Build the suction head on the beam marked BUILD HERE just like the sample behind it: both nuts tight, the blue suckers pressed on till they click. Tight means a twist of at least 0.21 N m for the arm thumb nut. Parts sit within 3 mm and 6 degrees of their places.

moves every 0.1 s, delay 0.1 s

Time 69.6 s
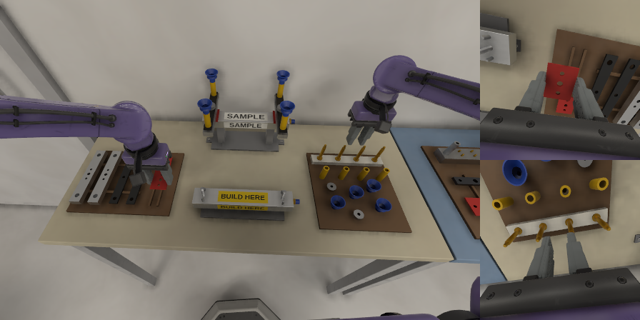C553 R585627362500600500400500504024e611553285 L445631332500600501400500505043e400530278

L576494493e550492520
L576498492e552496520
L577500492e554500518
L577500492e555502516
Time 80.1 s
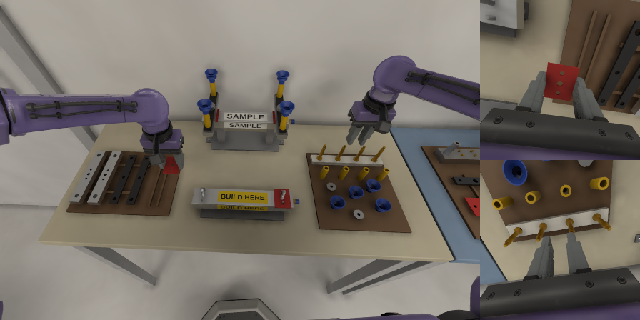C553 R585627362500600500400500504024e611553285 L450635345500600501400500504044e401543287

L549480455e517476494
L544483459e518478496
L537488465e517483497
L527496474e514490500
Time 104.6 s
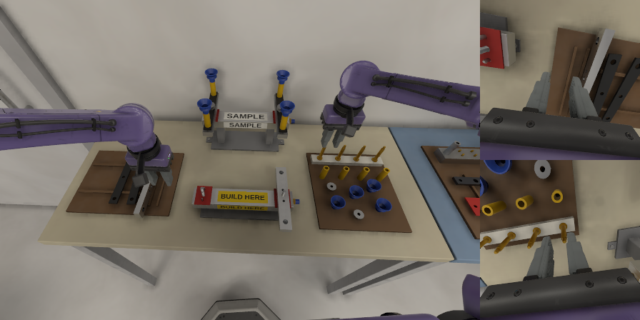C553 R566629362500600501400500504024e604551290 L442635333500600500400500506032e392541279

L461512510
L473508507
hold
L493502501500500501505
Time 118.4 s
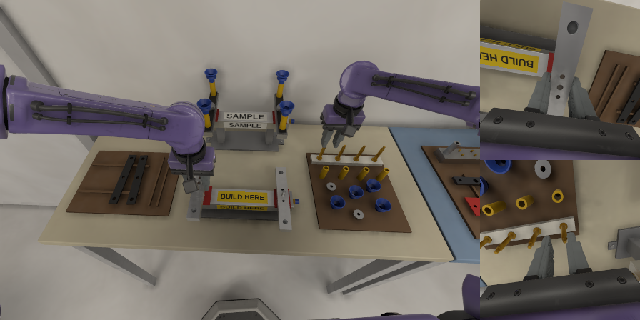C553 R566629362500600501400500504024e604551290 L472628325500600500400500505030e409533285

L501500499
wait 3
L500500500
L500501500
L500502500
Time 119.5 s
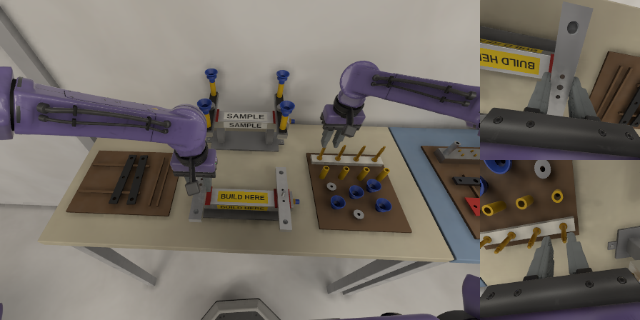C553 R566629362500600501400500504024e604551290 L472630325500600500400500505030e410533286

L499507500
L500507500
L500507500
L500507500
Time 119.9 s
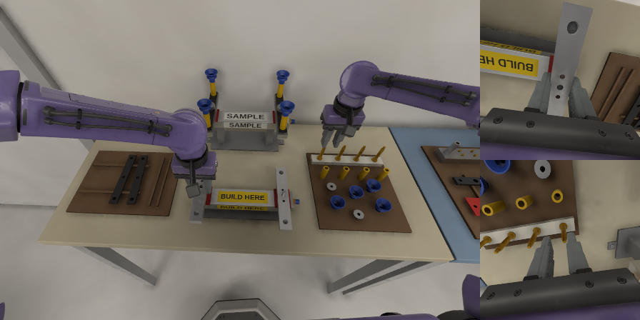C553 R566629362500600501400500504024e604551290 L472632325500600500400500505030e411534287

L500507500
L500508499
L500508499
L500507499
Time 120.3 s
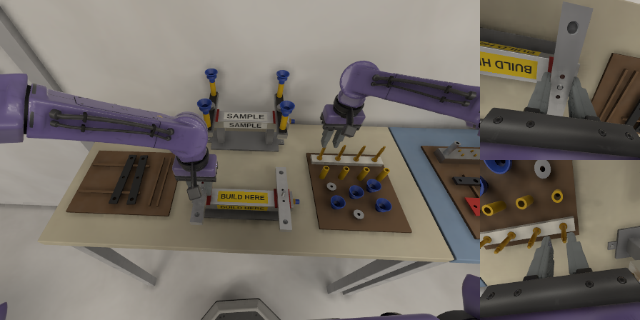C553 R566629362500600501400500504024e604551290 L472635325500600500400500505030e412535288

L500507500
L500507500e500506504
L500507500
L500507500
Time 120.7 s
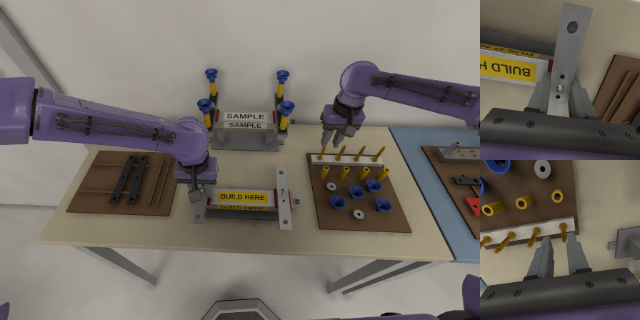C553 R566629362500600501400500504024e604551290 L472637325500600500400500505030e412536289

L500507500
L500506500
hold
hold
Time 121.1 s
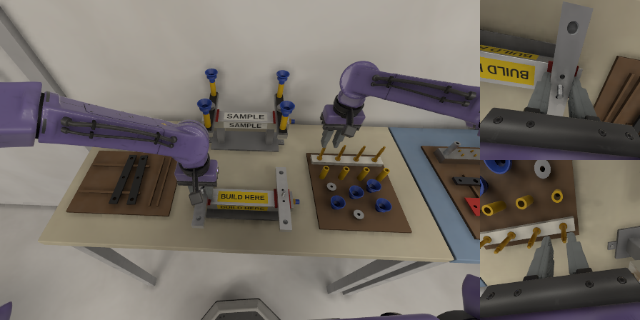C553 R566629362500600501400500504024e604551290 L472640325500600500400500505030e412538290

hold
L500499500
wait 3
R498502502 L500499500500500500514
R495506504 L500500500500500500512
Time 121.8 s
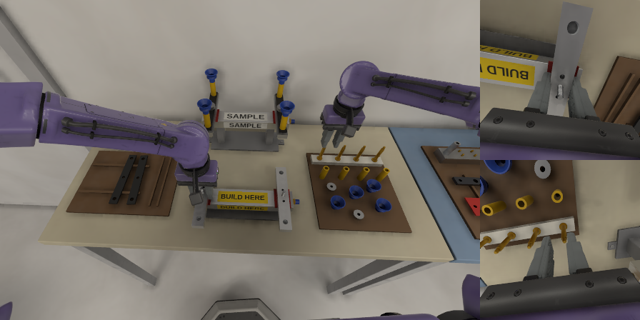C553 R566629362500600501400500504024e604551290 L472640325500600500400500505030e412537290

R495514504
R495522504
R498529502
R499533501 L500499500
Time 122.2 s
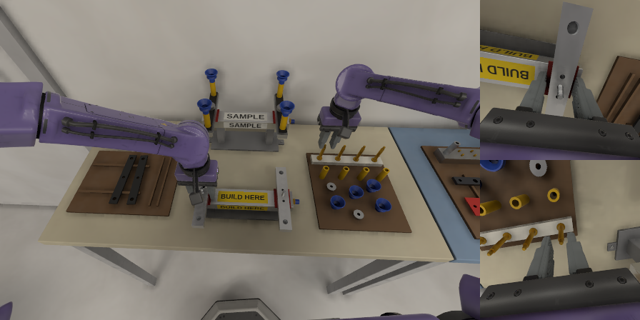C553 R564632363500600500400500504024e602552292 L472640325500600500400500505042e413537290

R500529500 L500495500
R500522500 L499488499
R500513500 L497475500
R500507500500500500476 L493465501
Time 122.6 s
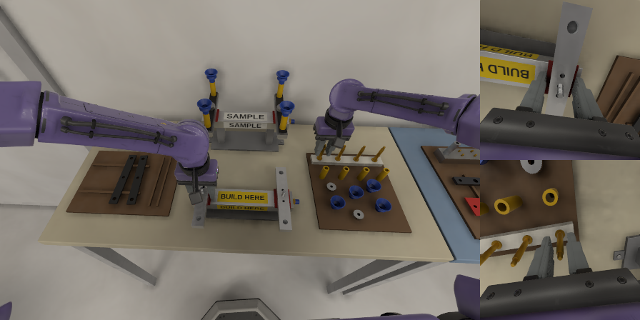C553 R564641363500600500400500504024e601555294 L472639325500600500400500505042e412537290

L482466505500499500500e481489483
L470475509500499500503e474496484
Re502503499 L454490515500498500500e467505485
L442502519500497500494e464511485
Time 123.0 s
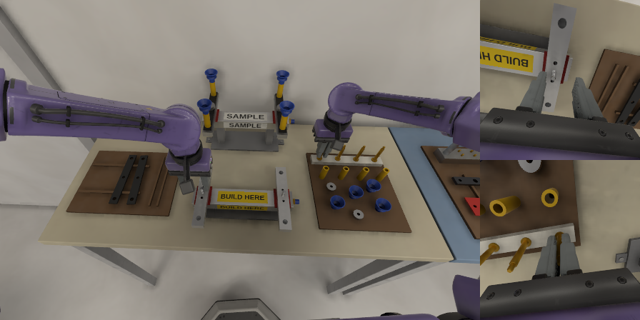C553 R564643363500600500400500504009e601556295 L468629326500600500400500504045e407533285

L435510522e464516486
R500499500 L432513522500497501495e465519486
R500494500 L432515522500497501500e467520486
R500485499 L431515522500496501500e470520487
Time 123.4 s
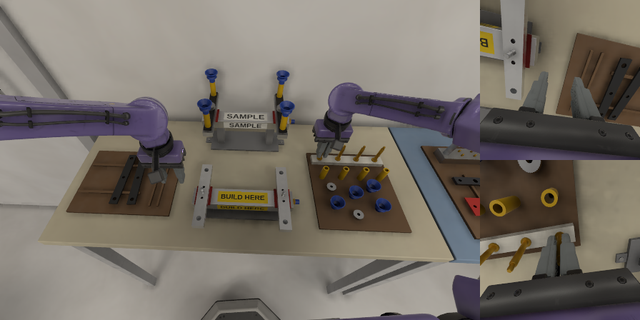C553 R564643363500600500400500504009e601557294 L450630332501600500400501502038e396537280

R498469498 L432515522e474520488
R494454494 L434515521500497500500e477520490
R486445486 L444518517500497500500e483519493
R477443477 L457521513500498501503e489517498
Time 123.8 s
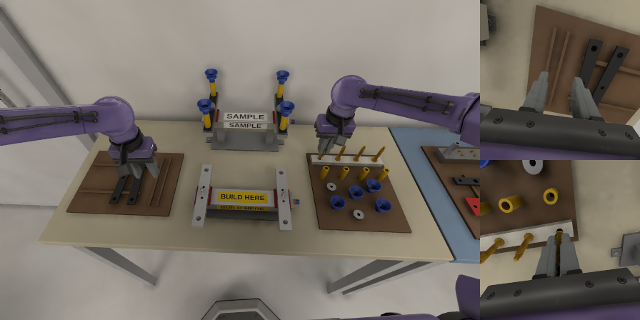C553 R564636363500600501400500504009e602554292 L430635339500600500400500498038e387543276

R465453467 L473522508
R455466460 L486520504500499501496
R447483456e491478495 L495514501
R441495455e486482501
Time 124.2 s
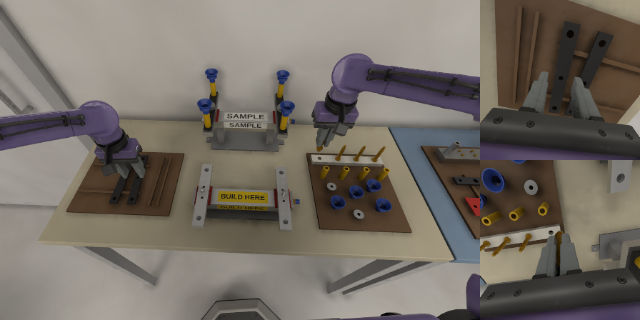C553 R555621355500600501400500504009e603545288 L419641343500600500400500496037e385548276

R437502457e479485507 L500503500
R434505461e472486512 L500501500
R431507466e463487517
R429507472e456488519
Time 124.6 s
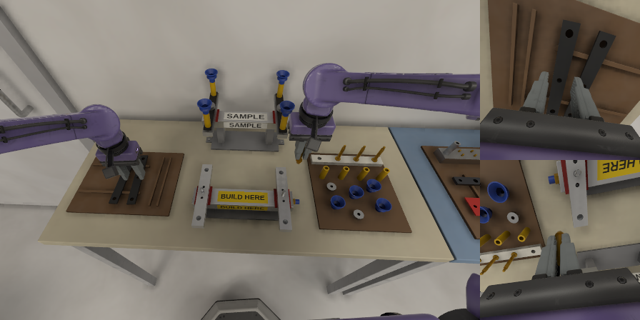C553 R537620342500600501400500504009e597540289 L418643343500600500400500496037e385549277

R427507479e449491521
R425507486e443496522
R424507494e439502522
R424507502e435507521
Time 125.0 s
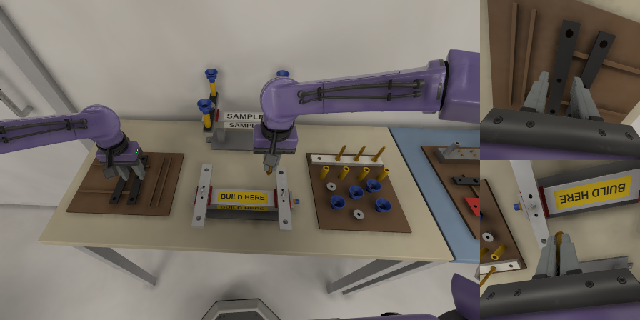C553 R515622335501600500400501504009e583537296 L418644343500600500400500496037e385549277

R425508511e433514519
R427508518e433519516
R431507524e435524512
R438506527e439527508
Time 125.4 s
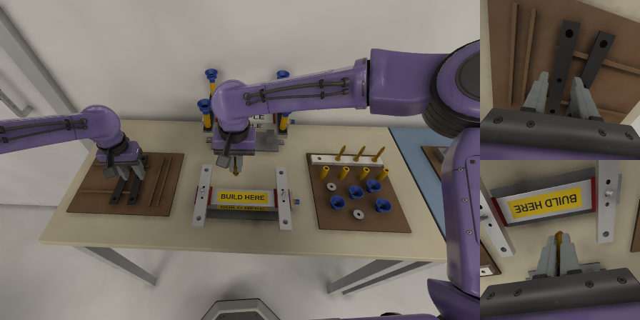C553 R492624337501600500400501504009e562540302 L418644343500600500400500496037e385549277

R451504524e451525505
R465503518e465520502
R480502511
R491501506
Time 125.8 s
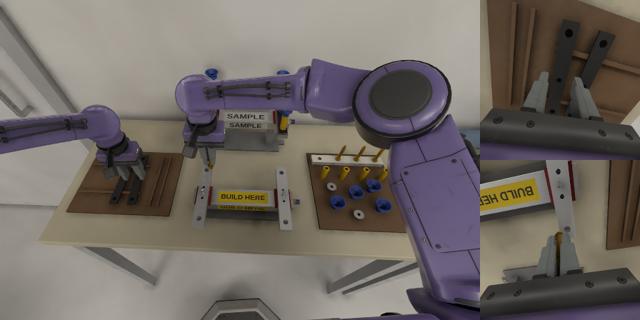C553 R476626344501600500400501504009e546547304 L418644343500600500400500496037e385549277

hold
hold
hold
hold
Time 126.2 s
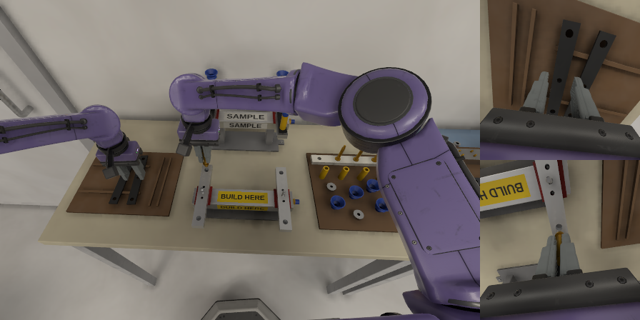C553 R473626346500600500400500504009e543549304 L418644343500600500400500496037e385549277

R500500499
R500501497
R500502495
R501503493
R501504494
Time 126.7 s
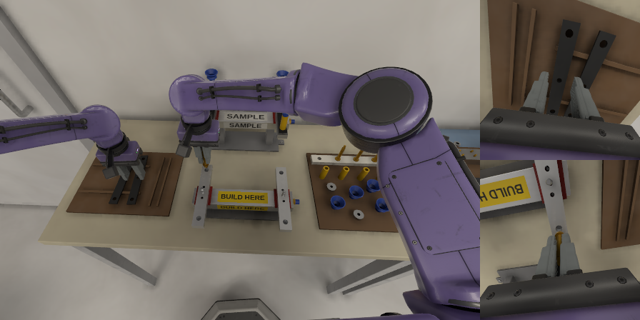C553 R473627345500600500400500504009e543549304 L418644343500600500400500496037e385549277

R501505496
R500506498
R500507499
R500507499
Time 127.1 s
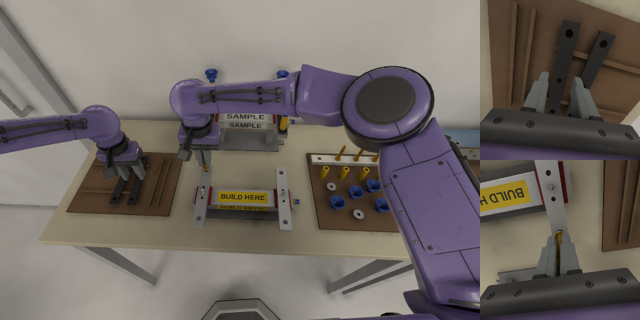C553 R473628344500600500400500504009e544549304 L418644343500600500400500496037e385549277

R500506500
R500506500
R500506500
R500505500
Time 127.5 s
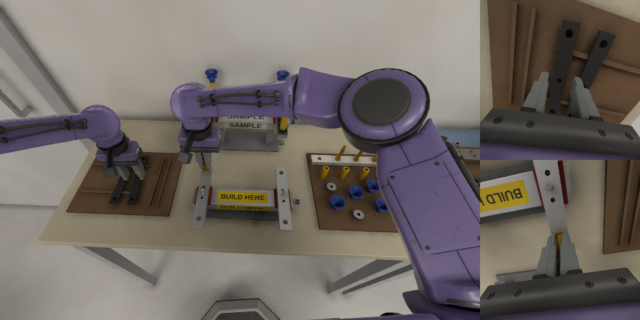C553 R473630344500600500400500504009e543549304 L418644343500600500400500496037e385549277

hold
hold
hold
hold
R500500499500500500515
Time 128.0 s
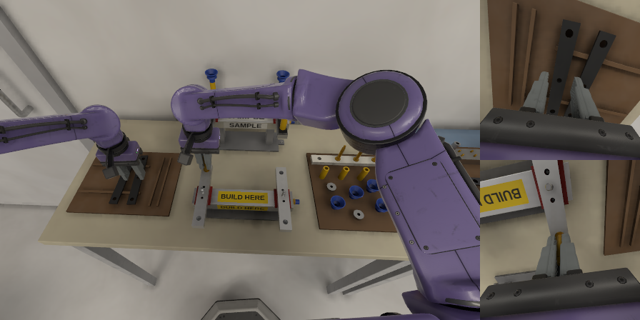C553 R473631344500600500400500504009e543550305 L418644343500600500400500496037e385549277

hold
hold
hold
R500497500
R500490500
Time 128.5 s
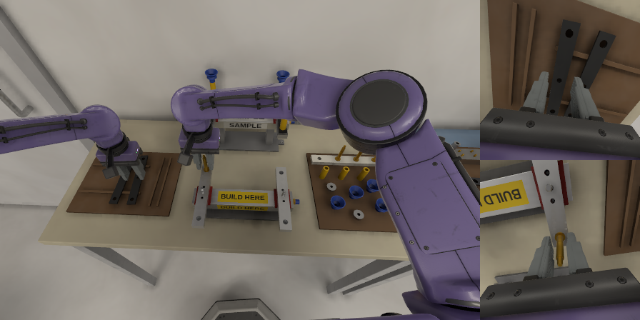C553 R473631343500600500400500504024e543550305 L418644343500600500400500496037e385549277

R500476500
R501459500e505484495
R504449500e509479493
R510448498e515477493
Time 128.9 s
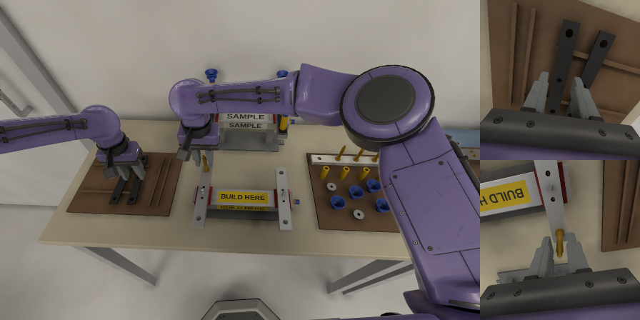C553 R473626343500600500400500504024e544547304 L418644343500600500400500496037e385549277

R523459496
R541476494
R556493493e553483495
R568504493e562488494
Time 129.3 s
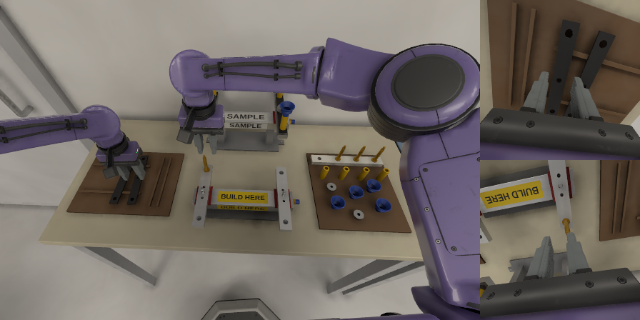C553 R479612343500600501400500504024e551540302 L418644343500600500400500496037e385549277

R574511495e566495493
R577513498e566499490
R578514501e564503488
R577514504e561506485
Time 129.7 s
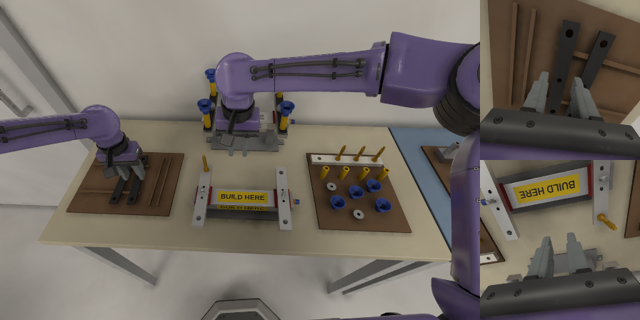C553 R500614341500600501400499504024e570537300 L418643343500600500400500496037e385549277

R577515507e558510484
R577515510e555514482
R577515513e551516481
R576515516e546518481
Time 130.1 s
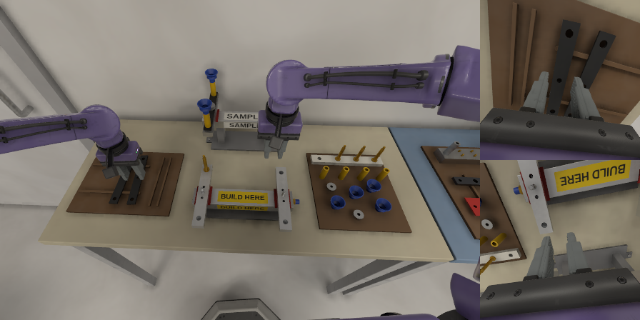C553 R523618343499600501400499504024e588539295 L418644343500600500400500496037e385549277

R575515519e541519482
R574515522e535519483
R573515524e530520485
R573515527e524520488
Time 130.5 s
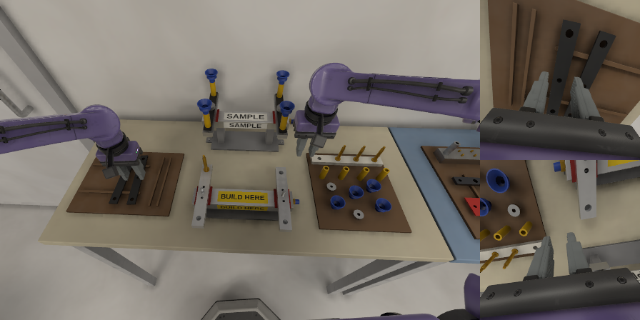C553 R546622348499600500400499504024e602545289 L418644343500600500400500496037e385549277

R570514528e519519491
R566513529e513517495
R556511526e508515499
R543508521
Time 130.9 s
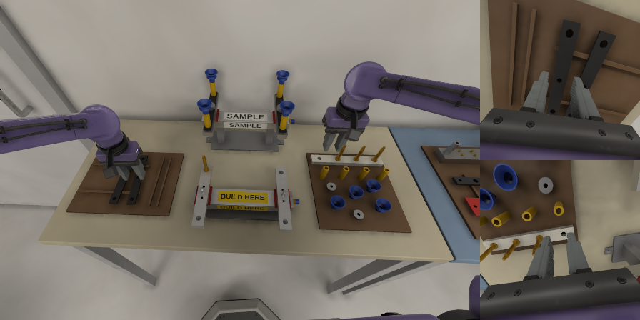C553 R567627357499600500400499504024e608551286 L418643343500600500400500496037e385549277

R528505514
hold
hold
R502500501
